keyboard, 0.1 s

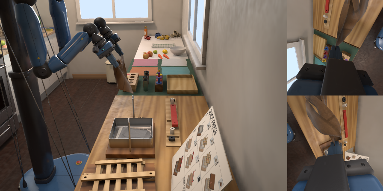R -161 394 1352, 54 84 -2, 84 -54 -3, 2. L -153 394 1593, 54 84 -8, -84 54 1, 2. Base. Camera 709, -1 40 92, 100 3 0

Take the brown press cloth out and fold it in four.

R> x2 L> x2
